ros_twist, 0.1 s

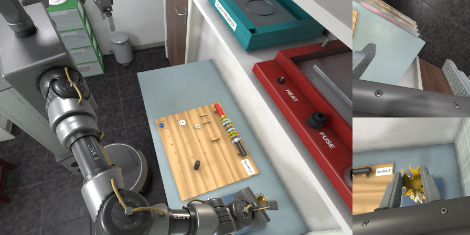R 477 -786 286, 77 -11 -63, -13 -99 0, 30. L 349 190 493, 0 0 -100, 0 100 0, 110. Base. Camera 144 -731 1017, 30 46 -83, 84 -54 1

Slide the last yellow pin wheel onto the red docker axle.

right_twist: {linear: {x: 0.001, y: 0.000, z: -0.040}, angular: {x: 0.00, y: 0.00, z: 0.00}}
right_gripper: {position: 0.000}
left_twist: {linear: {x: 0.000, y: 0.000, z: 0.000}, angular: {x: 0.00, y: 0.00, z: 0.00}}
left_gripper: {position: 0.110}
cmd_vel: {linear: {x: 0.000, y: 0.000}, angular: {z: 0.00}}
